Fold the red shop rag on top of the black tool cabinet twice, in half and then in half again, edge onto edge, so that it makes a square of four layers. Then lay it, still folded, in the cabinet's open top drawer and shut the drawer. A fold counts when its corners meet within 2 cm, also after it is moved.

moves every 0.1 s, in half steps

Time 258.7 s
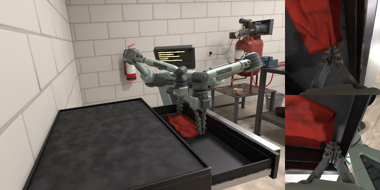C516 R553601511497599512474488596000e486520550 L565601445502600493596500527002e639533488

R514466467495500496500
R522474448491500495528
R526490443489500494500
R526502445489500496507
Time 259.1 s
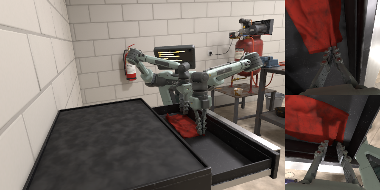C516 R558596501500600505474495596032e490521548 L565601445502600493596500527002e639533488

R520512454491500497500
R515518463492500497500
R507512479
R502504494
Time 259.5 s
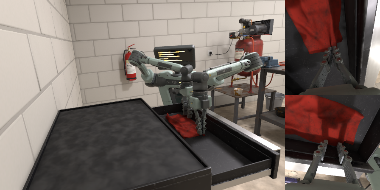C516 R561599494502600501473499596034e493523545 L565601445502600493596500527002e639533488

R500500500498500499500
hold
R500502500
R500508500
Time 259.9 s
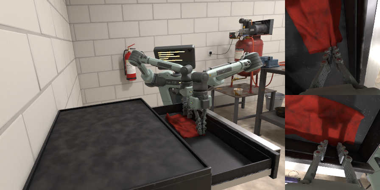C516 R561599494502600501473500596034e493523545 L565601445502600493596500527002e639533488

R500512500
R499514502
R499514502500500500490
R500510500 L499500504
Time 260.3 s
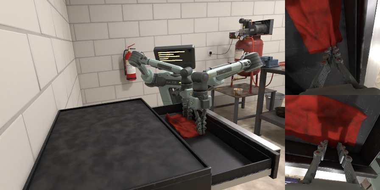C516 R560602494502600501473500596034e493524544 L565601445502600493596500527002e639533488

R500504500500500500490 L497500508
L497500509
R500504500500500500490 L497500509
R502504501500500500490 L496500511502500501500
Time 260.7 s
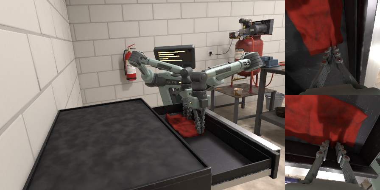C516 R561602494502600500474500596024e493524544 L564601447502600493596500527002e640533488

R500504500500498500490 L496500511
R500504500500498500490
R500504500500500500490 L499500502
R500504500502500501493
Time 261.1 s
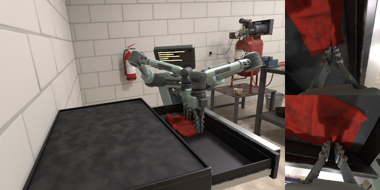C516 R561602494502600500473500596014e493524544 L563601449502600493596500527002e640532488

R499504502502500501493
R502502501500500500494
R502502501
hold
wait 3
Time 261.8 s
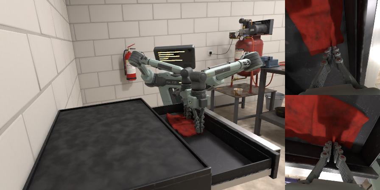C516 R561602494502600500473500596007e493524544 L563601449502600494596500527002e640532488

R497490501502500501500
R494480500504500501500
R491472497512500502500
R491474497518500504500
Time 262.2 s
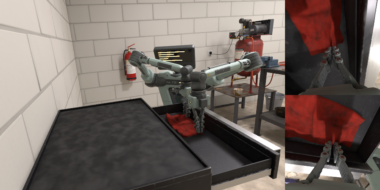C516 R559598494501600505473496596007e494524544 L563601449502600493596500527002e640532488

R494486498513500505500
hold
hold
hold
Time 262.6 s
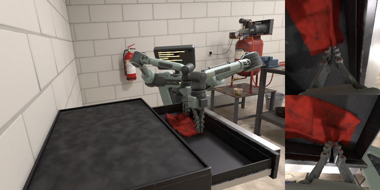C516 R559596494498599511473489596007e496525543 L563601449502600494596500527002e640532488

hold
hold
R506488502511500498500 L499500502518500504500
R509480503523500495500 L499500502535500510500
R506488500524500498500 L500502500535500510500
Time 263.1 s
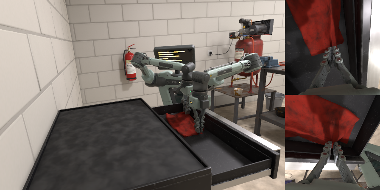C516 R560594494500598519473482595007e498527541 L563601449498600507596500527002e639535486

R502498501517500500500 L501500503525500507500
R498508499508500501500 L499498502514500503500
R497516497
R496520494499500504500 L500502500502500501500
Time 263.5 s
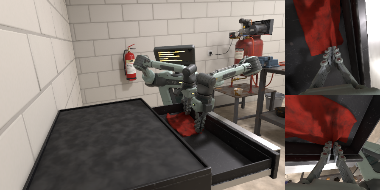C516 R560595494500596527473474593007e501530538 L563601449495598519596500527002e637537485

R494518494
R494514494499498504500 L501500498
R493512491497498503500
R491510490497500503500
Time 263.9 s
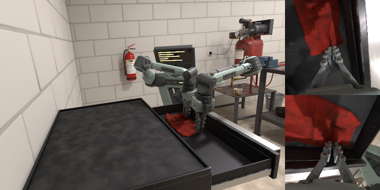C516 R558599492497597526473475593007e501531537 L563601449494598520596500527002e637537485

R489506490496500505500
R489506490496500505500
R493506491499500504500 L501500498
R496504494499500502500
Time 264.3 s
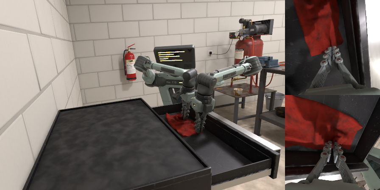C516 R556600490494597524474475593007e502532537 L563601449494598520596500527002e637537485

hold
hold
R499500502484500497500 L498502506488500492500
R499500504473500493500 L497506509476500485500
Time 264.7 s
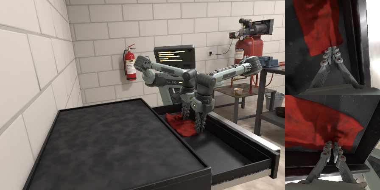C516 R556601489495598519474480595007e500530539 L563601449497599516596499527002e637536485

R498496506479500495500 L496506511477502488500
R499498502491500497500 L501510504487500493500
R501502498496500499500 L503508499496500499500
L500504500
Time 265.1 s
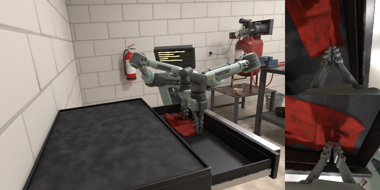C516 R556600490498600508473492596007e495526542 L563602450503600505596496527002e637533486

hold
hold
L500506500499500502511
R500500500 L502504501499500502517
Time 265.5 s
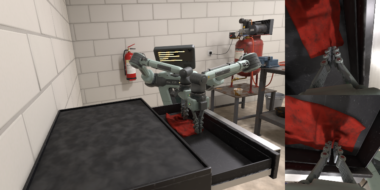C516 R556600490498600508473492596007e495526542 L563602450502600504596497527002e637533486

L506504500499500502500
L510502501499500502522
L512502502
L510502501503500499526
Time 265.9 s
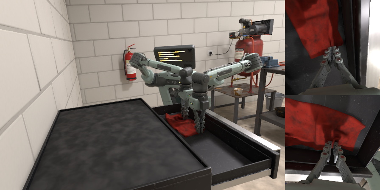C516 R556600490498600508473492596007e495526542 L565602451501600504596498527003e640534487

L506500502
L506500502500500500500
L506500502
hold
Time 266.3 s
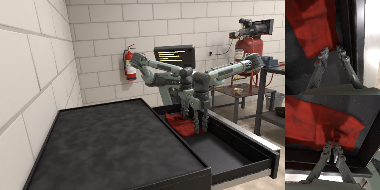C516 R556600490498600508473492596007e495526542 L566602451501600504596498527028e641534487

L502502501
hold
hold
hold
R498504499497500497500
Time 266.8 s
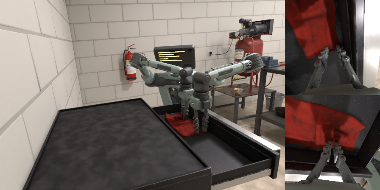C516 R556600490498600508473492596007e495526542 L566602451501600504596498527028e641534488

R497506497491500495500
R495508496489500494500
R495506496491500497500
R496504499494500498500
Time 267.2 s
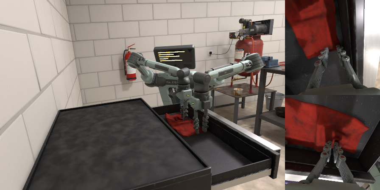C516 R555602490501600501473499596007e491526544 L566602451501600504596498527028e641534488

hold
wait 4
R500504500
hold
hold
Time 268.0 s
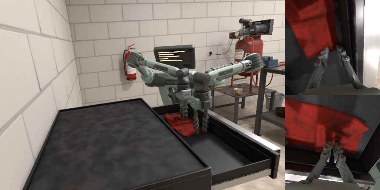C516 R555602490502600500473500596007e490526544 L566602451501600504596498527028e641534488

R499500504502500501500
R499498508504500501500
R500498513504500501500
R501500515
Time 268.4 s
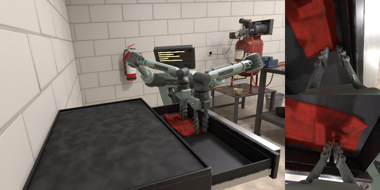C516 R554602492501600502473498596007e490525544 L566602451501600504596498527028e641534488

R500500517
R500500517499500502500
R498500516501500503500
R498500516
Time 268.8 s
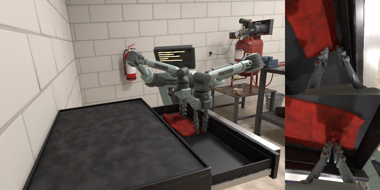C516 R554602496500600502473498596007e489524546 L566602451501600504596498527028e641534488

R498500516 L501504498
R498500516
hold
R501502503
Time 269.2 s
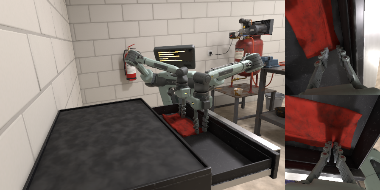C516 R554602498500600502473498596007e488523547 L566602451501600504596498527028e641534488

hold
hold
R499504504
R498508506499500502500
hold
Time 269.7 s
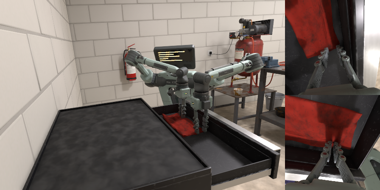C516 R554602499500600502473498596007e488522547 L566602451501600504596498527028e641534488

R499506502500500500507
hold
hold
hold
